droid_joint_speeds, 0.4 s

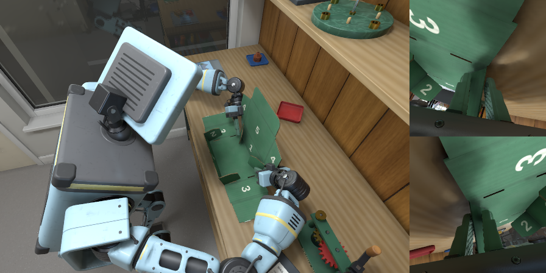R joints 112 35 -75 78 -60 70 -51, 593 -86 36, -11 73 -67, -99 -1 14, 14. L joints 111 39 -75 79 -59 71 -53, 594 118 32, -10 -73 -67, 99 0 -15, 21. Torso joints 295. Base. Camera 294 -489 816, 14 62 -77, 97 -26 -4

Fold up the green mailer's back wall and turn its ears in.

[0.11, 0.02, 0.01, -0.21, 0.15, 0.39, 0.04, 0.48, 0.12, 0.01, 0.01, -0.23, 0.13, 0.39, 0.04, 0.49, 0.000, 0.000, 0.000, 0.000]
